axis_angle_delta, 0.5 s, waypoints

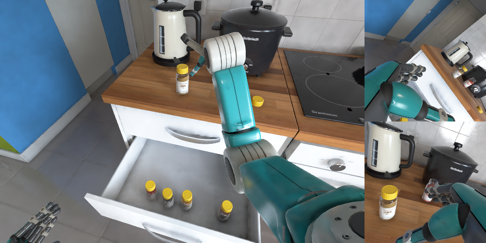R 457 -297 543, 61 15 -78, 44 -88 17, 63, tips 10 -8 81, 14 70 82, 3 70 83, -8 70 80, -19 69 68. L 279 99 452, 17 -98 13, -97 -14 21, 63, tips 10 8 81, 14 -69 82, 3 -70 83, -8 -70 80, -19 -69 68. Head -30 45. Camera 105 -40 769, 61 -35 -71, -50 -87 0

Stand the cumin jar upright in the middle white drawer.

right position: 0.0 0.0 0.0; thumb: 0.0 0.0 0.0; index: 0.0 0.0 0.0; middle: 0.0 0.0 0.0; ring: 0.0 0.0 0.0; little: 0.0 0.0 0.0
left position: 0.0 0.0 -4.0; rotation: 0.27 -0.96 -0.07 0.1
